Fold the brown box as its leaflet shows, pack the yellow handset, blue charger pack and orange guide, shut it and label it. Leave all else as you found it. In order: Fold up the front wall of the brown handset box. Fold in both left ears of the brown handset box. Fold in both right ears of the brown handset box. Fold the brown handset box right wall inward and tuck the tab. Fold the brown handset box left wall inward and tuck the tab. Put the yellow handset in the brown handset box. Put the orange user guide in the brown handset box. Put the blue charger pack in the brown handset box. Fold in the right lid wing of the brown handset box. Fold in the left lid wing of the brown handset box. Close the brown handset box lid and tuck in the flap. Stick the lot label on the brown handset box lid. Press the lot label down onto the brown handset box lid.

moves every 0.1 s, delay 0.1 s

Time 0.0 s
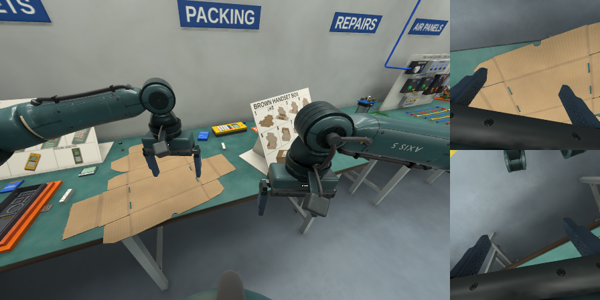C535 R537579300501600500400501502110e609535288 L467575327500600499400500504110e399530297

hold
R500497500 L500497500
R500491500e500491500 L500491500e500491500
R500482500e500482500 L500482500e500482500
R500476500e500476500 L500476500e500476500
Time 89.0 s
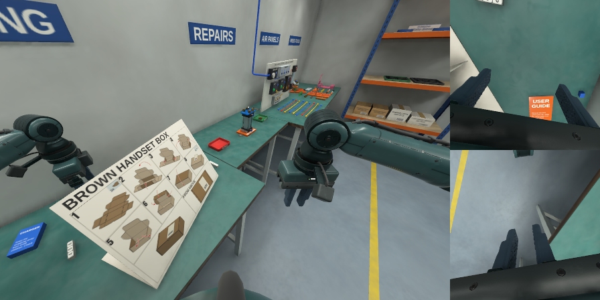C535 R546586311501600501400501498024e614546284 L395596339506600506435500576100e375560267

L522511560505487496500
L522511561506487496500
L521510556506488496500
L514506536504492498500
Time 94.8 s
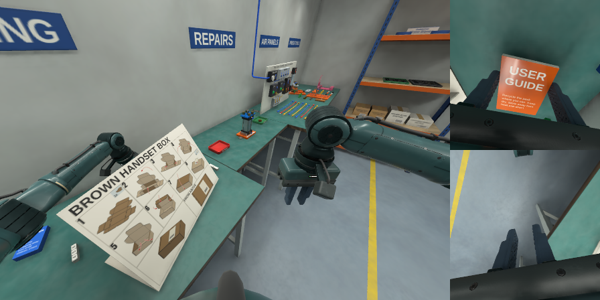C535 R546584311501600501400501498024e614545284 L408621372512598517419500558075e395570288

R500486500e500484499 L501486500e501483499
R500492500e501489499 Le501488499
hold
R500501500
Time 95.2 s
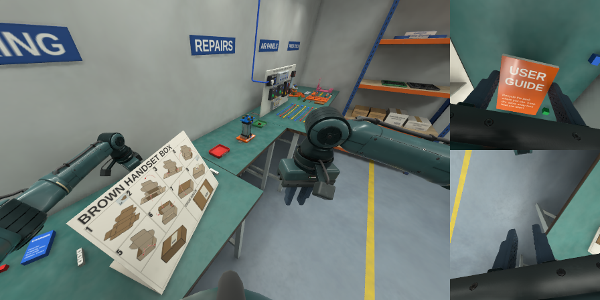C535 R546586311500600501400501498024e614546284 L408623372512598516419500558075e395571288

L500499500
hold
hold
Le497493500
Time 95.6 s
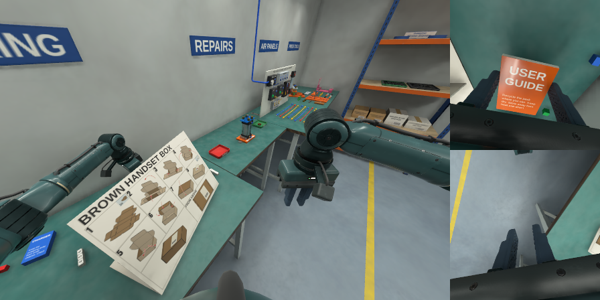C535 R546586311501600501400501498024e614545284 L408623371512598516419500558075e395571288

Le494487500
Le493485500
Le493484501
Le494483502
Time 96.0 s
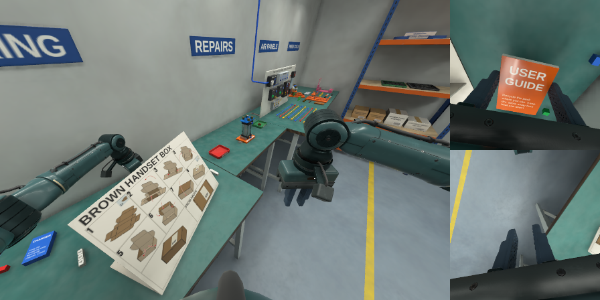C535 R546586311501600501400501498024e614546284 L408624371511598516419500558075e392565288

Le495484501
Le496484501
Le497484502
Le498484503
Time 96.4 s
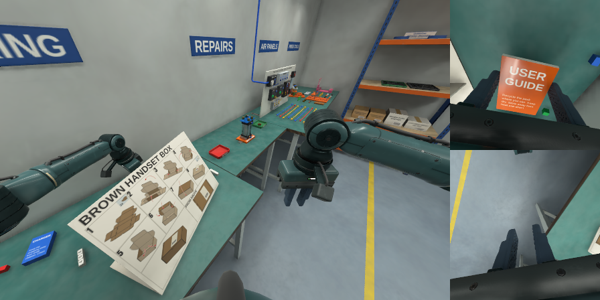C535 R546586311501600501400501498024e614546284 L408624371511598516419500558075e391560288

Le498485502
hold
Le500494502
hold
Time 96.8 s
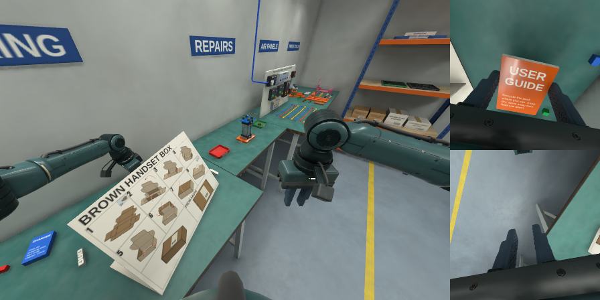C535 R546586311501600501400501498024e614546284 L407623371511598516418500558075e390554289

hold
hold
L499497497501501500500
L492483482501503500500
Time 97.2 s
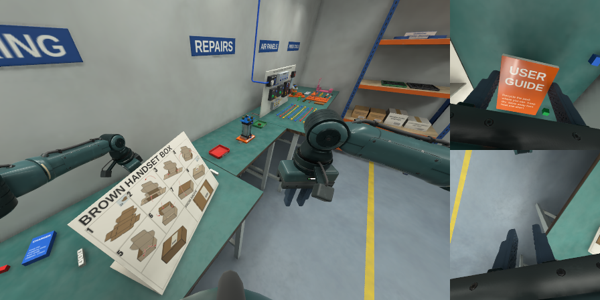C535 R546586311501600501400501498024e614546284 L408624371512598516419500558075e390554289

L483468464500505500500
L478465451500506500500
L477471445500507499500
L477478443499508499500
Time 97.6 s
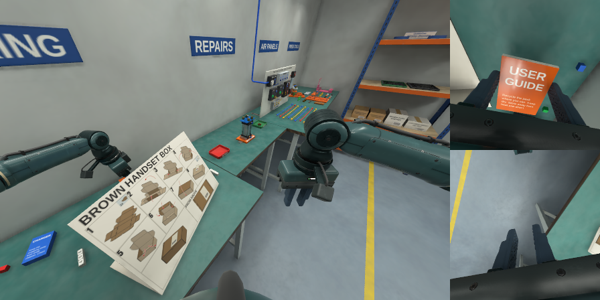C535 R546586311500600501400501498024e614546284 L401612356513598516423499564075e375548271

L478481441499509500500
L483483439499509500500
L488485437500508500500
L495487435499507500500
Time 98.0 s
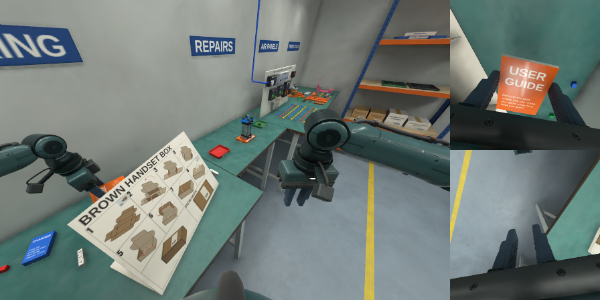C535 R546586311500600501400501498024e614546284 L393605335515598515430499572075e368544254

L503490435499506500500
L510493436499505500500e500492441
L516495436499504500500e505494440
L519495436499504499500e511494442
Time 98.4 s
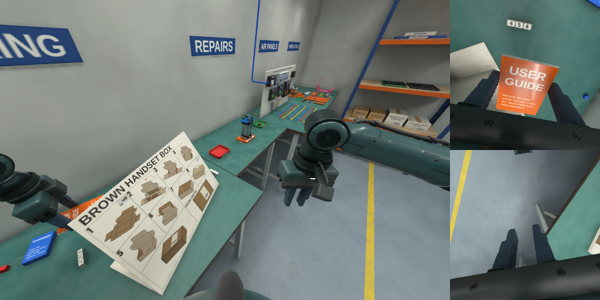C535 R546586311501600501400501498024e614546284 L394600308515598514437499577075e366540228

L519496441499504499500e514493443
L513498462
L505499485
hold
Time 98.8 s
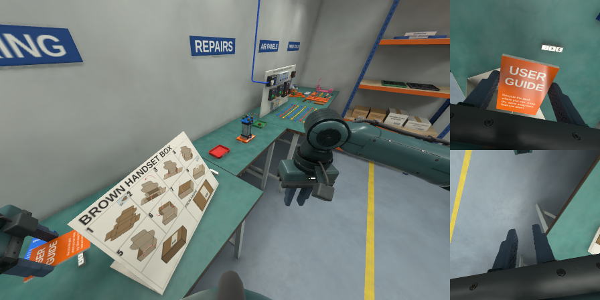C535 R546586311500600501400501498024e614546284 L401599286516598513441500580075e371537207

hold
L500500500
hold
hold
hold
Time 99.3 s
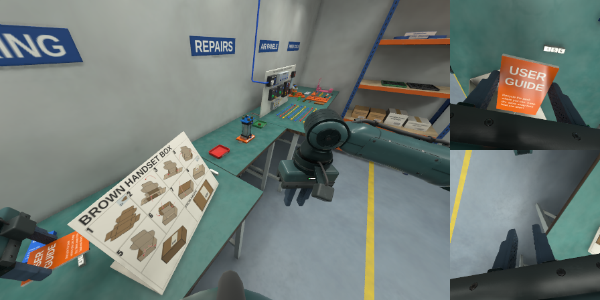C535 R546586311501600501400501498024e614546284 L401599285517598512441500580075e371537207

L500501499
hold
L500500500
hold
B501499503
B504495510
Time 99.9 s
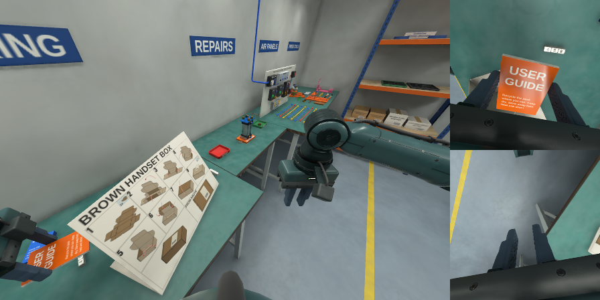C535 R546586311501600501400501498024e614546284 L401599285517598512441500580075e371537207

B509489521
B514484533
B519479543
B523475553
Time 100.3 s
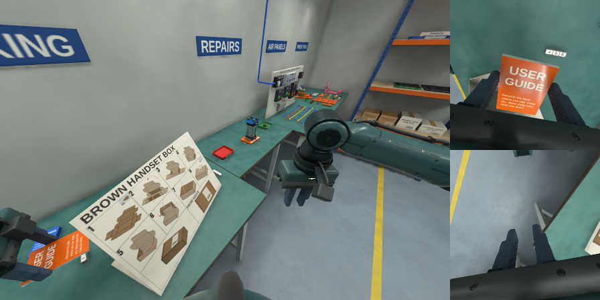C535 R546586311501600501400501498024e614546284 L401599285517598512441500580075e371537207

B527471561
B529468567
B532466571
L500500500 B533465574
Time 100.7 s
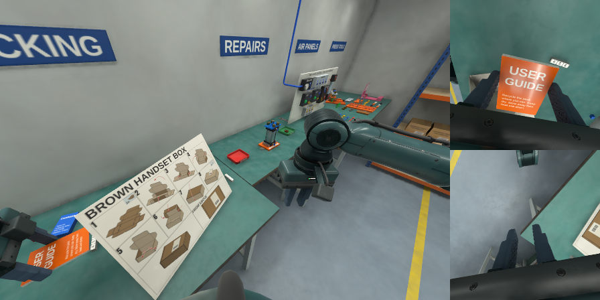C535 R546586311501600501400501498024e614546288 L401599285517598512441500580075e373537205

B534465576
B533465574
B532466572
B530468568
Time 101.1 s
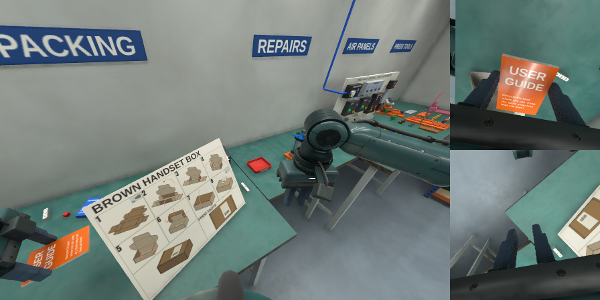C535 R546586311501600501400501498024e614546288 L401599285517598512441500580075e373537205

B527471562
B523475554
B519479545
B515483535
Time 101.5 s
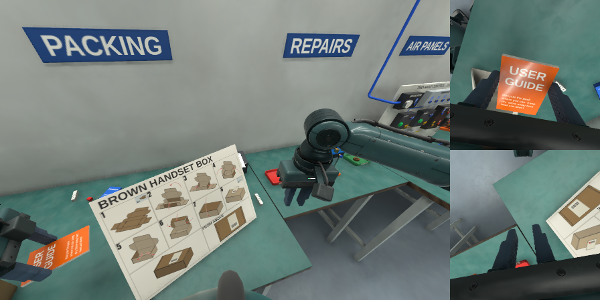C535 R546586311501600501400501498024e614546284 L400599285517598512441500580075e371537206

B510488523
B505494512
hold
hold
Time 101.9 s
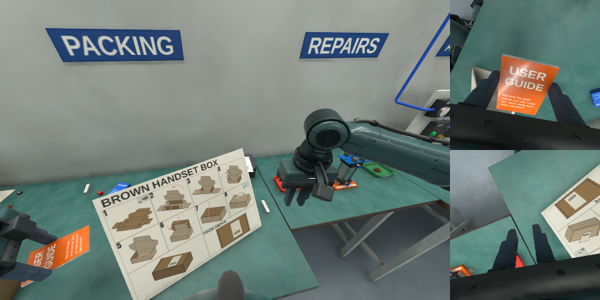C535 R546586311500600501400500498024e614546284 L400599285517598512441500580075e371537206

hold
hold
hold
hold
L481503486502506506500
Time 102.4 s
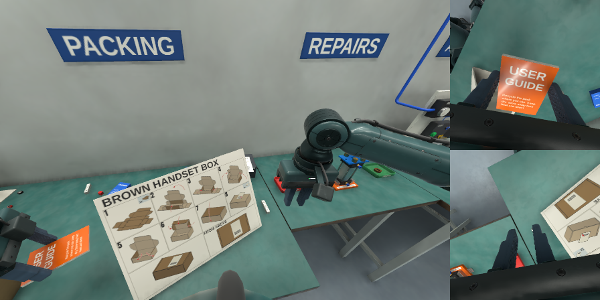C535 R546586311501600501400501498024e614546284 L401599285517598512441500580075e371537207

L463506471505512512500
L454507464506514514500
L453508467505513512500e527496458
L451509473502511508500e521500469
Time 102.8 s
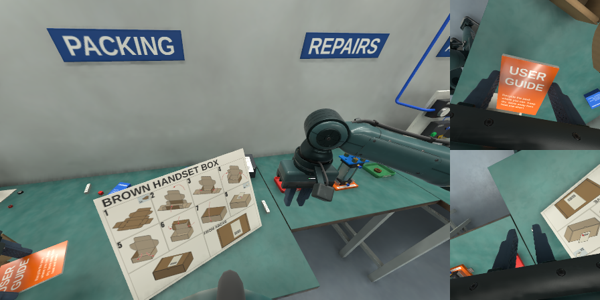C535 R546586311501600501400501498024e614546284 L388601276506599516452488587075e378534193

L450510476500510504500e514501481
L449510480498508499500e503502497
L449510484496506494500e493504508
L449511487494505492500e485506519
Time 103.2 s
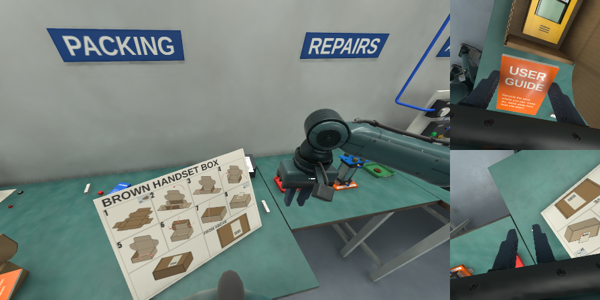C535 R546586311500600501400500498024e614545284 L365605265504599516467486593075e382535186

L449512488494505492500
L449512488494504492500
L452510489495504492500
L470506493
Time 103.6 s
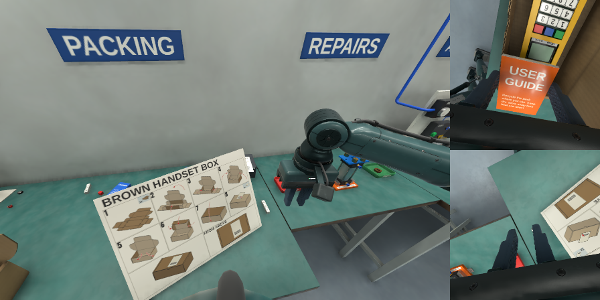C535 R546586311500600501400500498024e614546284 L343610260517598507472498596075e375538198

L489502497499501499500
hold
hold
L501512515501499496500
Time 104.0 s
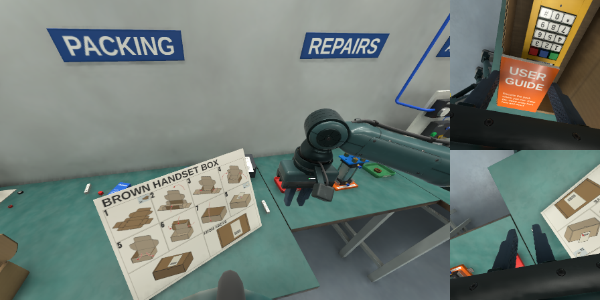C535 R546586311500600501400501498024e614546284 L338611259520598506474500596075e374538200

L502524526502499491500
L502529523502500492500
L501527509
L500521501
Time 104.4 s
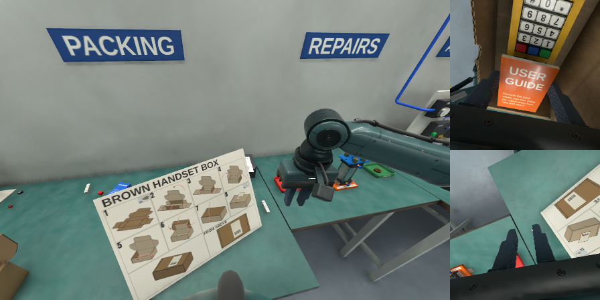C535 R546586311501600501400501498024e614546283 L339619266528596507473500596075e370542208

L500517500
L500514500
L500511500
L500506500
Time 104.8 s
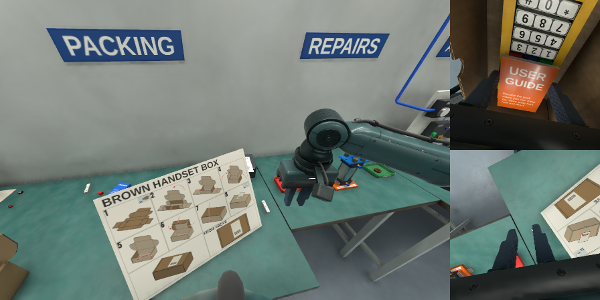C535 R546586311501600501400501498024e614546284 L339628266529596508473500596075e369543212

hold
hold
hold
L499501500
hold
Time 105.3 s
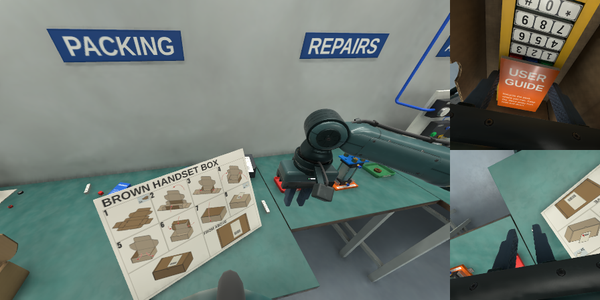C535 R546586311501600501400501498024e614546284 L338628267529596508473500596075e369543212

hold
hold
L500500500
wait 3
L500500500500500500510
hold
hold
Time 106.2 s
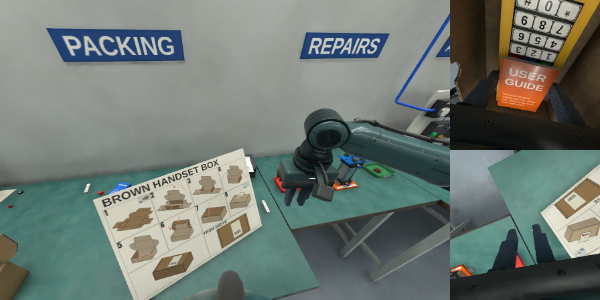C535 R546586311501600501400501498024e614546284 L339628267528596508473500596085e369543212

hold
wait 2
L500488499
L503475497
L512467494
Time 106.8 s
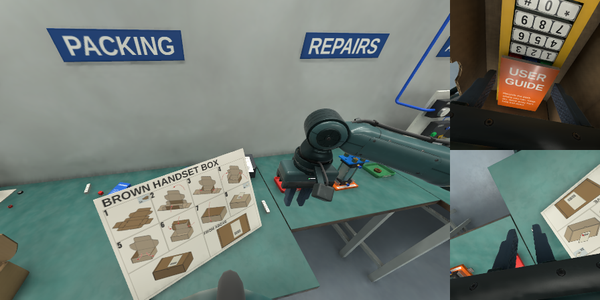C535 R546586311501600501400501498024e614546284 L339626266528596508473500596085e369543211

L523468493500497501500
L536476496499486505500
L548486501498475510500e521486461
L556490505499471511500e521484467
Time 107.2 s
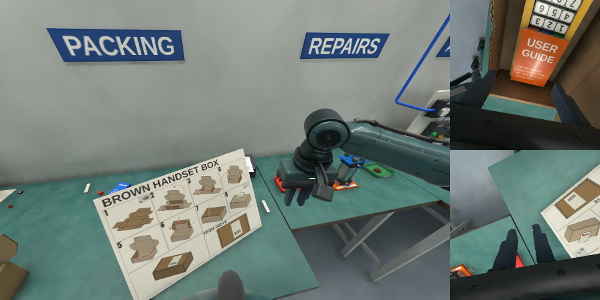C535 R546586311501600501400501498024e614546284 L350613264522597510461499592085e376537195

L560491508500471510500e517481478
L559493511499472509500e508484492
L557494516499473508500e498491505
L553495528498477504500e482501528
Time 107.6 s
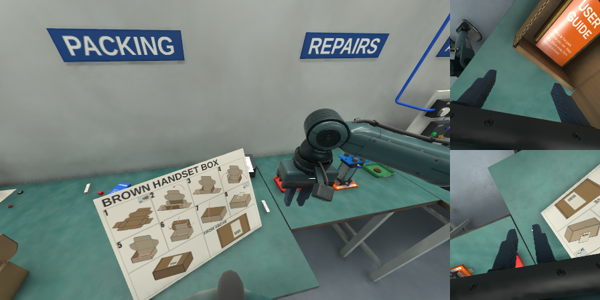C535 R546586311501600501400501498024e614546284 L374610268501599514428492569085e380530190

L549498540498481499500e471510549
L540500551498484497500e468518565
L532501556498486497500
L516502561500487497500
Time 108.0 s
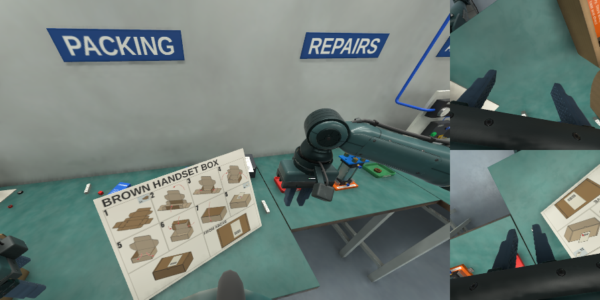C535 R546586311501600501400501498024e614545284 L391609282498599511414493550085e371534207

L501503564503488496500
L490505566505490496500
L485505565505492497500
L482505564505493497500
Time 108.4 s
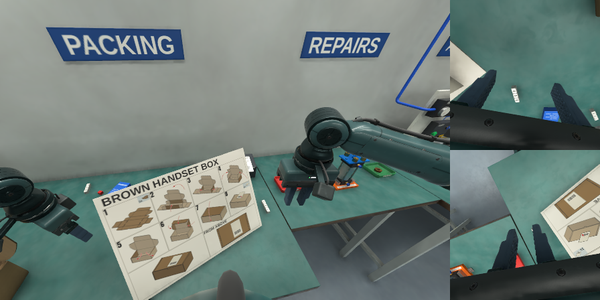C535 R546585311501600501400501498024e614545284 L394610308500599512406496535085e366540233

L480505565505494497500e505509545
L479505565505494497500e509508546
L479505565505493498500e513508548
L480505564506493498500e516510546
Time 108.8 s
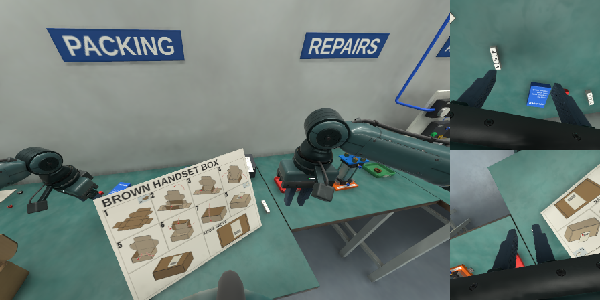C535 R546586311501600501400501498024e614546284 L386613339504598519403499524085e370546258

L480504563506494498500e520509546
L485503543504496499500
L492501518502498500500
hold
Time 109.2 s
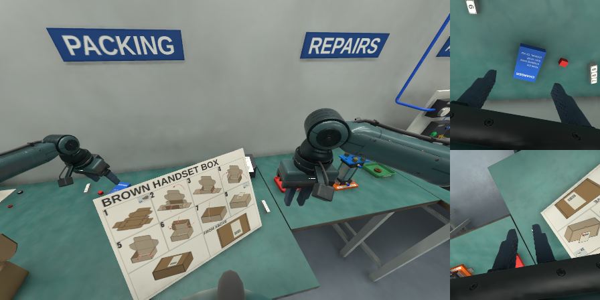C535 R546586311501600501400501498024e614545284 L380614360505597525401501517085e376549272

hold
hold
L499501500
L499508501
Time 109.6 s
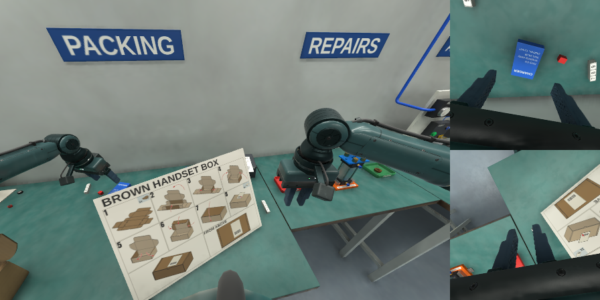C535 R546586311501600501400501498024e614545284 L380614360505597526401500517085e376549272

L499526505500501500500
L500540508500502500491
L501540508
L501533507
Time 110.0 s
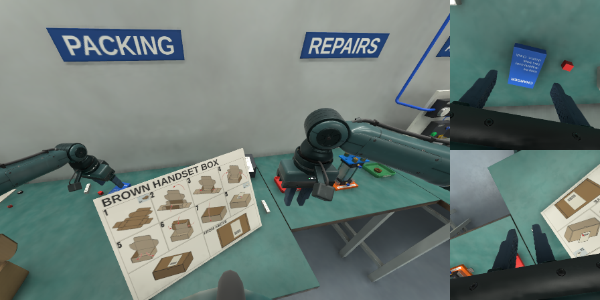C535 R546586311501600501400501498024e614545284 L380627363505597525402500519076e379554276

L501528507
L501523506
L500513503
hold
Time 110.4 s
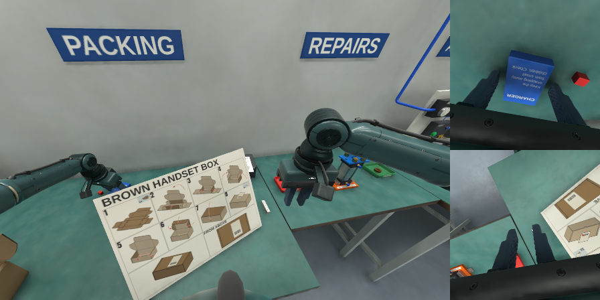C535 R546586311501600501400501498024e614545284 L380637365505597525402500519076e383559280

hold
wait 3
L500499501
hold
hold
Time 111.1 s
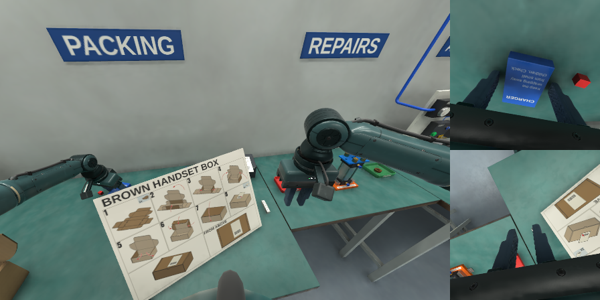C535 R546586311501600501400501498024e614545284 L380637365505597526402500519076e383559280

hold
L500500500500500500496
hold
L500500500500500500496
hold
